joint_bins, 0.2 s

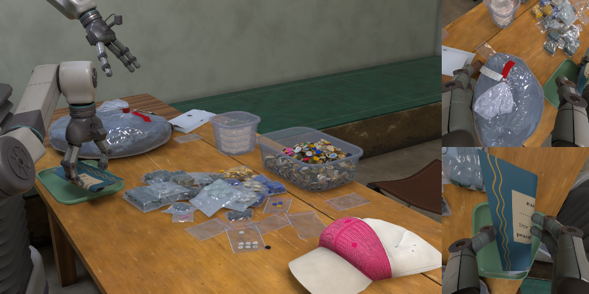R joints 46 8 -78 111 23 -107 -135, 391 78 62, -2 -2 -100, -78 -63 3, 47, tips 0 -32 145, 12 33 147, -12 32 147. L joints 64 119 -79 126 -52 22 -138, 474 426 239, 45 -32 -84, -44 -89 10, 126, tips 0 76 145, 12 -74 147, -12 -74 147. Torso joints 45. Camera 549 -1233 590, 11 93 -34, 99 -13 -4

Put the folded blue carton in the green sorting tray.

133 108 117 108 131 130 125 66 128 128 128 128 128 128 128 128 128 128 128 128 128 128 128 128 255 128 128 128 128 128 128 128 128 128 128
